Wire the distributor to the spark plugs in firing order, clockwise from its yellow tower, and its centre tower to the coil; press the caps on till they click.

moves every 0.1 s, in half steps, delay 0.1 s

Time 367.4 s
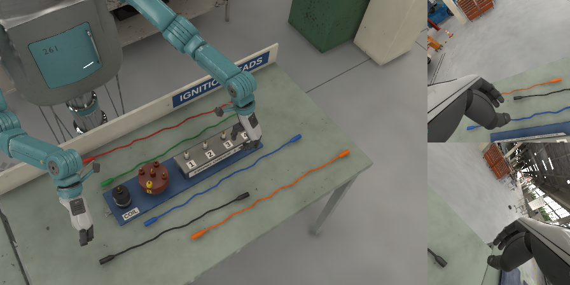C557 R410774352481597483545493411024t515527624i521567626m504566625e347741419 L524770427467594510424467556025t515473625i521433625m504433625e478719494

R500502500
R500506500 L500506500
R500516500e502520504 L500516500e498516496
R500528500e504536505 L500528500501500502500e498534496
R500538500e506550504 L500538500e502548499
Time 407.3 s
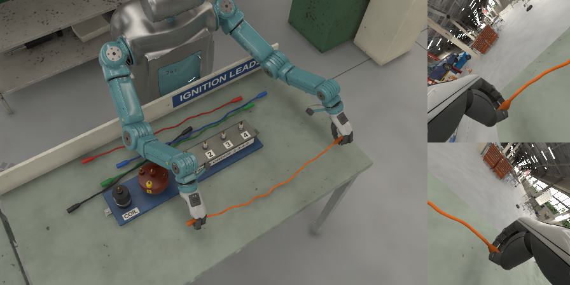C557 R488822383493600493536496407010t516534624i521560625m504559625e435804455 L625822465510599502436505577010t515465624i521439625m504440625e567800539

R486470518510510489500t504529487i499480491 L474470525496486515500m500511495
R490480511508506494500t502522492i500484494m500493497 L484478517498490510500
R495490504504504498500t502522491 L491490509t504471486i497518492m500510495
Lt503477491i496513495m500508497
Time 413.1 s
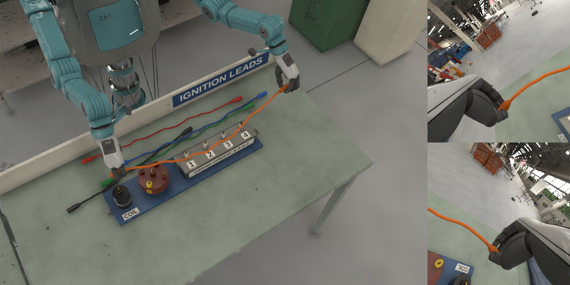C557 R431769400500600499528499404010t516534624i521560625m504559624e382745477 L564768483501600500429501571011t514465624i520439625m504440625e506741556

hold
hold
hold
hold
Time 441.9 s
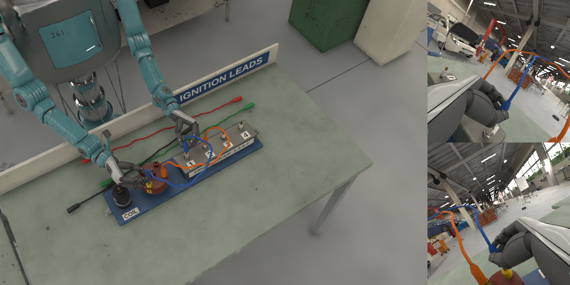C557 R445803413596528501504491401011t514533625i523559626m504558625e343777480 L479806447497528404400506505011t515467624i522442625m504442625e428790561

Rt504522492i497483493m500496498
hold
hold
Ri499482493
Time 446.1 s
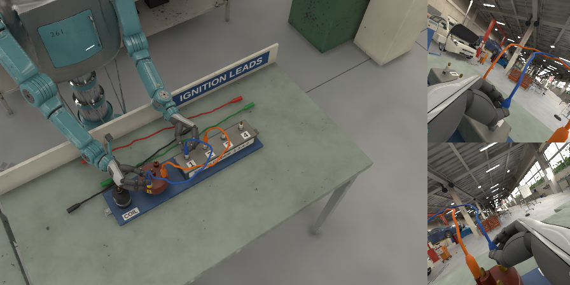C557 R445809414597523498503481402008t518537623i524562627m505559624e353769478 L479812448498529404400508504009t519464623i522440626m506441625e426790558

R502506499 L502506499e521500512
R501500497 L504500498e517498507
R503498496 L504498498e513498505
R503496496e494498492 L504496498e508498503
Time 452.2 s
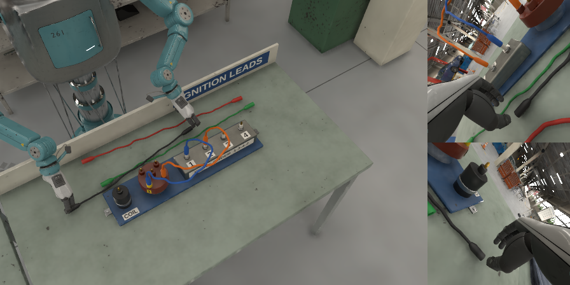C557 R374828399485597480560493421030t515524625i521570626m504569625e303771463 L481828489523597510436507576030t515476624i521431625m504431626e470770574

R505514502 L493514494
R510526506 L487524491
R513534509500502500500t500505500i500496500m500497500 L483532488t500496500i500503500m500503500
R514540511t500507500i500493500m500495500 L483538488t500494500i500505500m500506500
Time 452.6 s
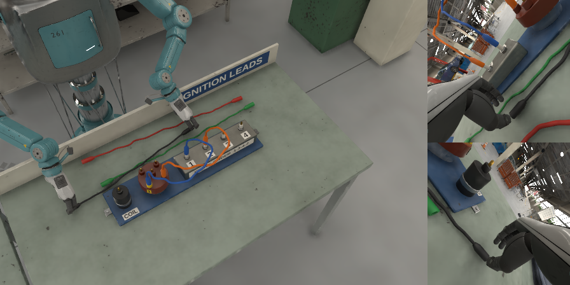C557 R375832400485597481560493420030t515524625i521569626m504569625e305772464 L479832487523597510435507576030t515476624i521431625m504431626e468771572

R513540509 L483540488t500494500i500505500
R510534506t500506499i500493499m500495500 L488534493t500495500i500506500m500506500
R507524506t500506499i500493499m500495500 L491526495t500496500i500506500m500506500
R504514503t500505500i500494500m500495500 L496516497t500496500i500506500m500506500
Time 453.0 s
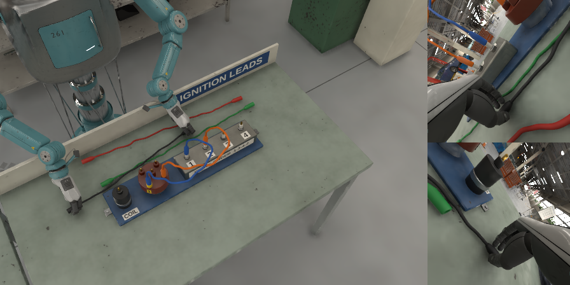C557 R377839401485597480560493420015t515532624i521561625m504563625e310774466 L476839485523597510435507576016t515469625i521437626m504438626e464775569

R501510502t501499500i500501500m500495500 L499510498t501500500m500501500
Rt502506498i500495498m500498499 Lt503487496i499508497m500504498
Rt503520493i499486495m500494497 Lt505473489i499515493m500509495
Rt505532486i499479491m501490495 L501510502t506464483i499521490m500512494
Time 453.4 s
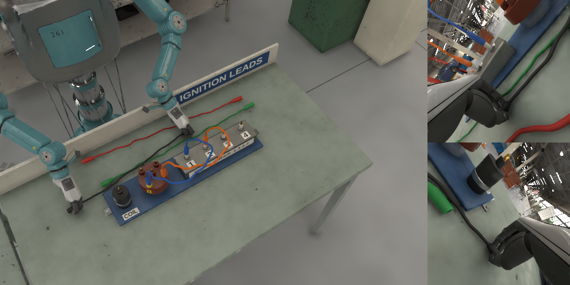C557 R378840402485597480559493420013t514532624i521560625m504561625e311775467 L476840485523597510435507576012t513468624i521441625m504440626e463775568

Rt506534484i498478490m501489495
Rt506534484i497477490m501488495 Lm501512494
Ri494479490
Ri491481491 Lt508466483m501513494
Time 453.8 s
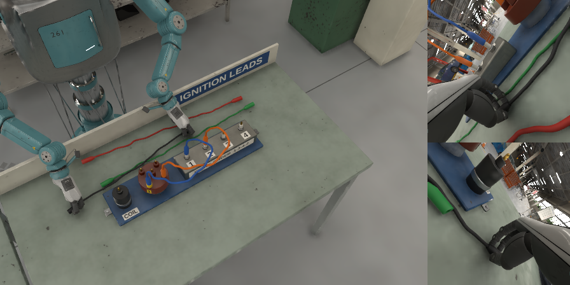C557 R378840401485597480559492420009t513534624i527556625m505560625e310775467 L476840485523597510435508576009t513466624i529444624m504440625e463775568

R498510501t509534483m500487494
hold
Lt510466484i491519491m501514494
hold
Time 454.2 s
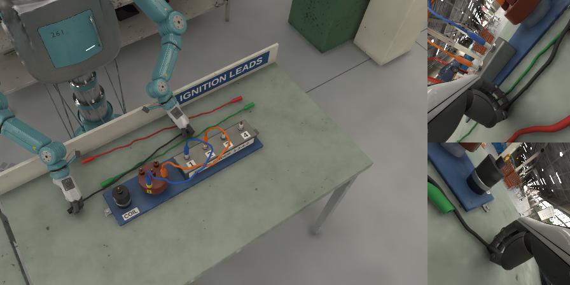C557 R378840402485597480559492420010t512534624i525557625m505561625e310775467 L476840485523597509435508576009t513466623i529444624m504440625e463775569

hold
Rt510534484i495479490 Lt511466484i502521491
hold
R498508501 L498506501
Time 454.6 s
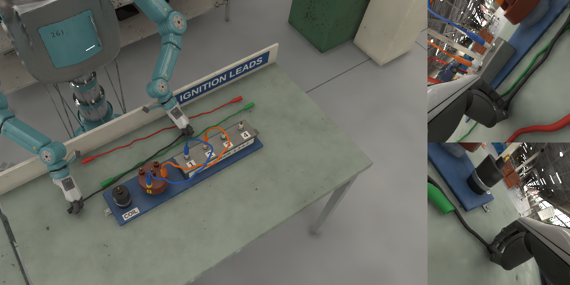C557 R378840402485597480560492420010t512534624i522558625m505560625e310775467 L476840485523597510435508576010t515466624i522441625m505441625e463775568

R497500499 L496502500t507466484i495522489m499511495
R497490499 L495492498501500502500
R499472498501502497500t510534483m500489495 L496474497499498503500t506467485m499510496
R500456500504502494500 L498458496494498505500t506468485i495521490m500509496
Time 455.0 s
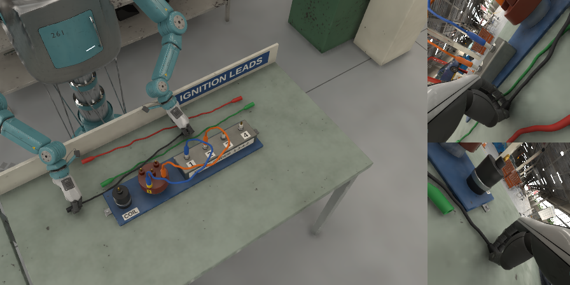C557 R378839402485597481559493420010t515534624i519559625m505558624e310775467 L476839485523597510435507576009t517467624i525442625m504443624e463775569

R500448500510504489500t507534484m500492496 L499448494490496511500t505475490i495517493m500505498e522482509
R500446500515504484500e474478482 L498446492486492518500t504477491i498515494m500504498
R498448501519506480500 L499446489483490524500t503476490
R499448503524508475500t504533484i501476489m500494497 L499448489480488527500t502476490i500517493
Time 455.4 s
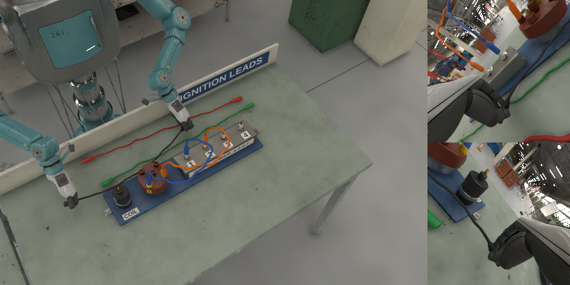C557 R378828402494599488557494418009t518534624i519560626m504557624e305772464 L475828483513599503431507572009t519466624i521440626m504444624e467772571

R499450503525508473500 L499450489479488530500t501476490i499519492
R499450503524508471500t503532485 L498452487478486528500
R500452504522508472500 L496452486477486526500
R503450505519510471500 L494452483476484525500
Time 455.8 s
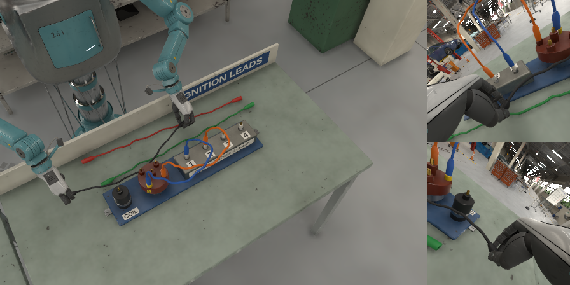C557 R379817403513599505551498414010t517534624i520560626m504557624e299768462 L474818480493599488424503565010t517466624i522440626m504443624e470770575

R503450505518512472500 L492450479475482521500
R504452509515512471500 L488452475473482517500
R502452510514514469500t503532485 L487452473472480516500
R505452511512514470500 L487450473470480516500
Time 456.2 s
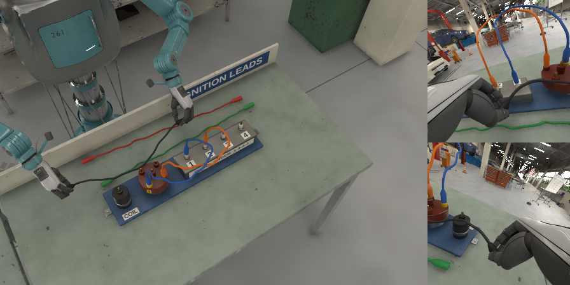C557 R380807405535593515543499410010t517534624i520560626m504558624e294767463 L472807475481593468416502554010t517466624i523440626m504442624e469771577

R505452511512514470500 L486452476470480516500e488512499
R505454511512514470500 L485454474472480516500
R508454512512514470500 L484454470471480514500
R513458514512514470500 L478458468470478512500t502477491
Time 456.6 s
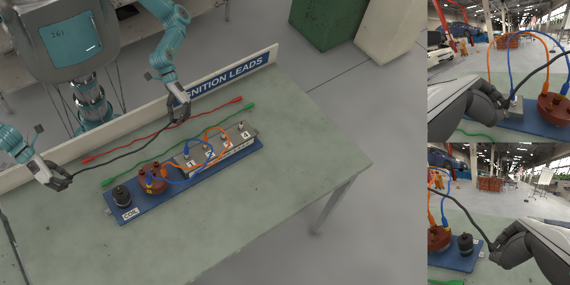C557 R382796408556581518533498406010t515534624i520560626m503558624e290769465 L469796468478581446409502540010t517466624i523440626m504442624e466774576

R524466517510514469500 L471464467470478512500
R533472522507512468500t504532485i499475488m501492497 L462472463469478510500
R542478527505512469500e516532528 L455478457469480506500
R549482528505514469500 L449482453469478504500
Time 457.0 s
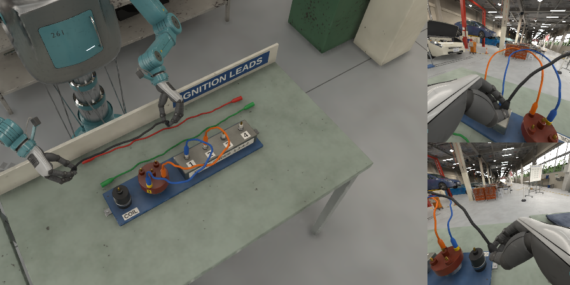C557 R388788412574565517523498403010t514534624i523559626m504559625e289773470 L462788460482565426403501525010t516466624i523440626m504442624e457780571

R552486531502514468500t505531486i496477489m501490496 L445486453468478502500e424532461
R552486531502514468500 L442488452468478502500t503475490i497519491m501506498e426524460
R552488531503514470500 L445490453469478504500t503476491i497519492e442510457
R551496529502514472500t508530487i497479490m500489495 L447494454470480503500e459500455
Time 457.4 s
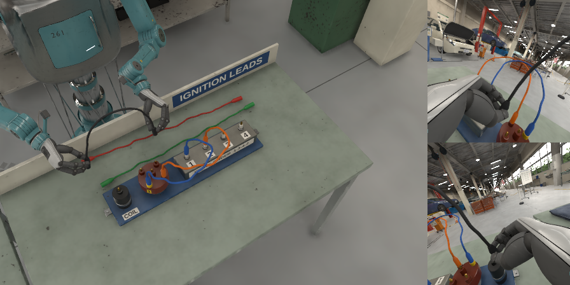C557 R400784418588546510513497401009t511535623i523558625m505560626e296782479 L451784449494546412400503509010t515466624i521441625m504442625e442787563

R544514523501512475500 L457508461474484501500i499518493e470496461
R536532511502508481500 L471524467481488502500e468500471
R533546491501504488500 L487534468487492502500e473498475
R533550471499502494500t509531485i499478489 L503538465494496501500e483494475
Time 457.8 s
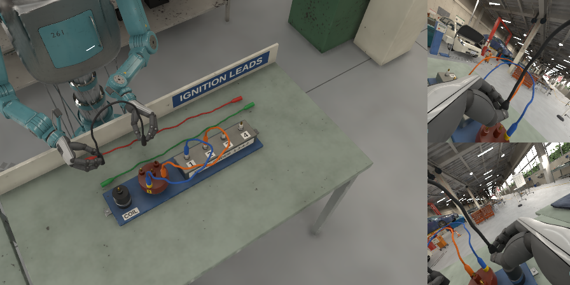C557 R408786421595532504505497400010t512535624i521559625m504560625e307789490 L444786442502532405400502498010t515466624i520440625m504442625e434787555

R539542451 L520534457e495486467
R540532439t509532485i499476489 L528530451e500480458
R536528441 L527528450t504474489i500520491e499476456
R527528454 L521528455t505471487i500522490m500508497e495478458
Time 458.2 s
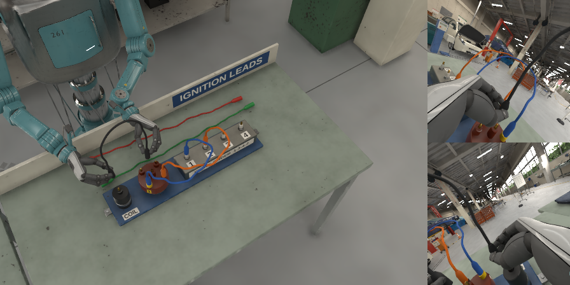C557 R417796411596529503504496400010t514534624i521559625m504559625e314786482 L447793431504529404400502496010t515466624i520440625m504442625e432784548

R516530473 L511528468t505467484i499525488m500509496e495482467
R507528488 L505528482i496525488e500486476
R503522496 L503522492t505471487i494522489m500509496e502490486
R500514500 L501516497t505477491i497518492m501507497e501496493
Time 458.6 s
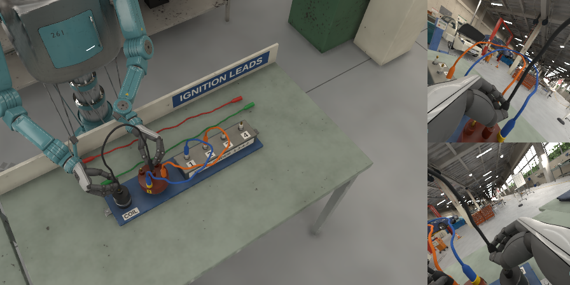C557 R420801405596529503504496400009t514534624i524559625m505559625e318781475 L450799425504529404400502496009t514465624i522441625m504441625e431780541

R498508501
hold
R500500500 Lt505477491
hold
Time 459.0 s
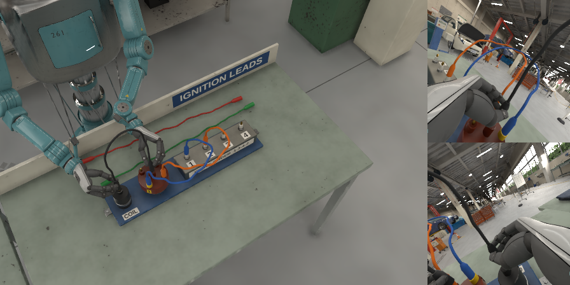C557 R420803405596529503504496400009t514534624i524559625m505559625e319781475 L450801425504529404400502496010t514466624i523441625m505441625e432780540

hold
hold
hold
hold
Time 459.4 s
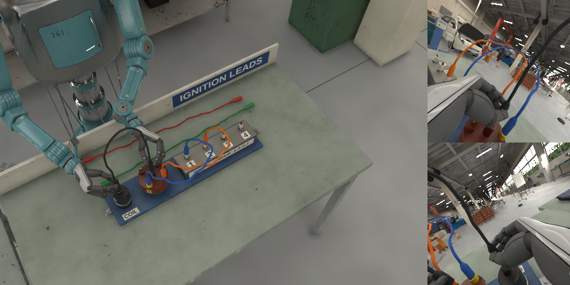C557 R420803405596529503504496400009t514534624i524559625m505559625e319781474 L450801425504529404400502496010t515466624i523441625m505441625e432780540

hold
R500500500503500501500t508531485m500491496 L500500500504498500500
R501500502504500503500 L500500500507500501500t506476490
R501500502504500505500 L498498501509500500500
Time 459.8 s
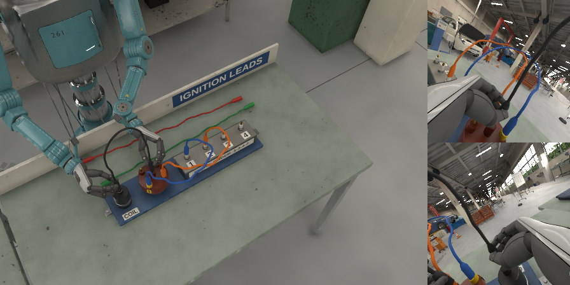C557 R420803405595529503504498400009t515534624i524559625m504559625e319781475 L450801425505531405400502496010t515466624i523441625m505441625e431780540

R501502502504500505500 L501500502513500500500e509494496
R500504500506500504500 L498504501513500500500
R500508500506500504500 L498508501512500501500
R500510500 L498512501
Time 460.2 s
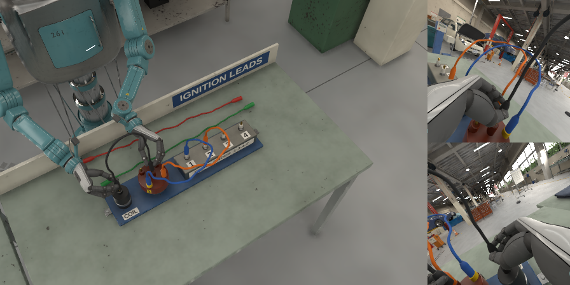C557 R420804406595532504504501400009t515534624i524559626m504559625e319781475 L449802426504539408400502496010t515466624i523441625m505442625e433779540

R500510500501500502500 L500510500
R500508500 L502508499
L500506500
Ri496475487m500492496 L500504500502500499500
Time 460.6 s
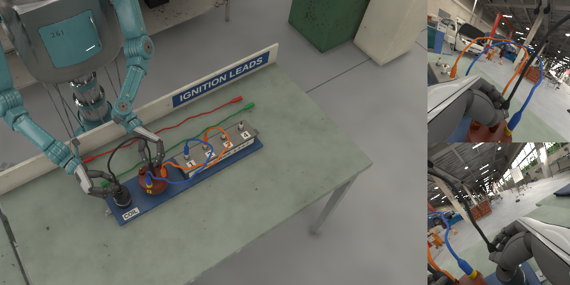C557 R420805406594533505504502400009t515534624i524559626m504559625e320781475 L449803426504540409400501496010t516466624i523441625m505442625e432779539

hold
Lt505475490i497520491
R501504502t508532485 Lt505471487i497523489m500507497
Lt505468485i498524488m500508496
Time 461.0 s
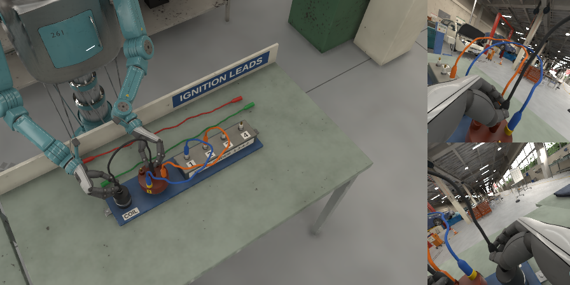C557 R420805405594533505504502400009t515535624i520560625m504558624e320781475 L449804426504541409400502496010t516466624i521440625m505442625e432779539

Rt508537481i499471485m501490496 Lt506462480i499528486m500510495
R499506503t509540477i499468483m501489495 Lt506459476i498531483m500511494
R499508503t509541476i499468482 L500506500
R501512502m501488494 L497510499m501512494
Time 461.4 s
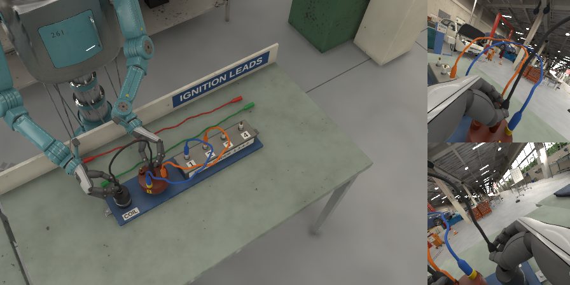C557 R420805406594533504504502400009t515535624i522559625m504558624e320781475 L450804425504541409400502496009t516465624i521440625m504443625e432779539

R502516504 L496516500t506459476e507496497
R501522506 L496520500e509496496
R502526508 L496526500e505496496
R502530508 L493528499e499496494
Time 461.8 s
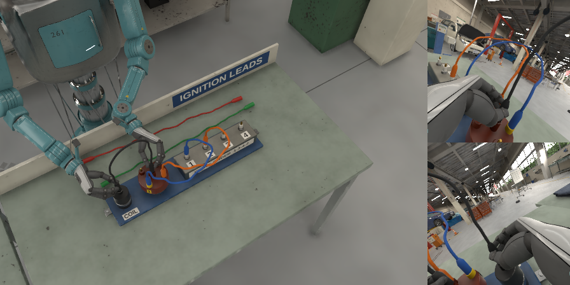C557 R420807406595532504504501400009t516535623i521560625m505558624e320781475 L449805426505540409400502496008t517464623i521440625m505442625e433778538

R501534511t507540477i498467481 L491532500e499496494
R501538511 L490536498t504460477i498530485m499514493e497496495
R503540512t505541476i498469484m500486493 L490538498e495498494
R503536512 L491534500e494500496
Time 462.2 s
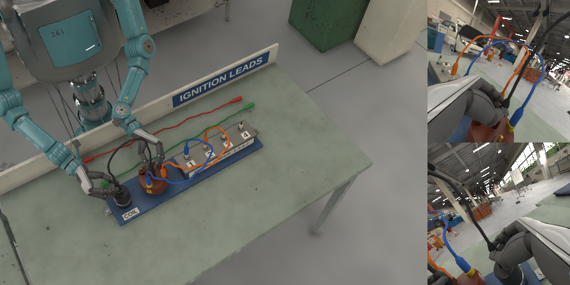C557 R420808406595531503503500400009t516536623i522560626m505559624e320780474 L449807425505539408400503495009t518463623i522439626m505441625e434777537

R501536511 L493534499
R502536510
hold
hold
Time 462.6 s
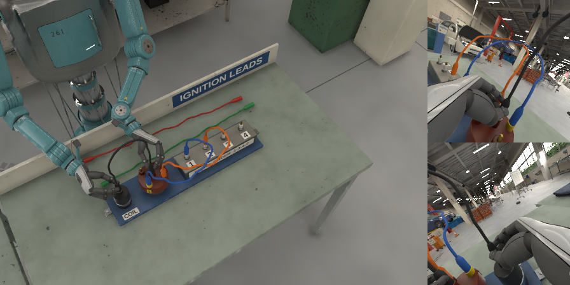C557 R420808406595531503503500400009t516537623i522561626m506560624e320780474 L449807426506539408400504495009t518463623i523438626m504440625e434776537

R502532508 L495530498
R502528508 L496526500
R501522506 L497520499
R502514504 L500514500
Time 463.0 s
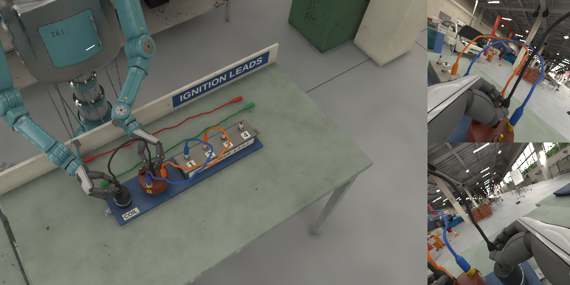C557 R420808406595531503503500400009t516536623i522561626m506560624e320781474 L449807426505539408400503496009t518463623i523438626m504440626e434776537

R501506502 L502506499
R502500499 L504500500
R501498497 L504498500
R501496497 L504496500
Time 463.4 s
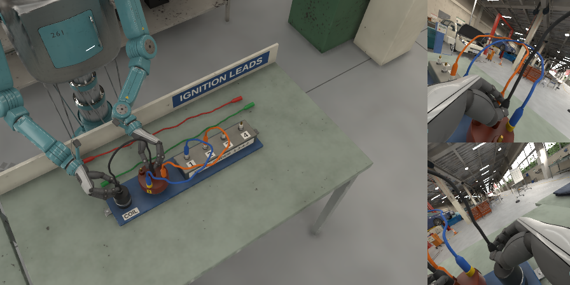C557 R420808406594533504504502400009t515536623i521560626m506560624e320781475 L449806426504541409400502496009t517463623i522439626m503441625e435777537

hold
hold
hold
Rt505532484i499476489m499489495 Lt504469485i498524490m502511495
Rt502512496i500492497m500496498 Lt501489496i499508497m501504498
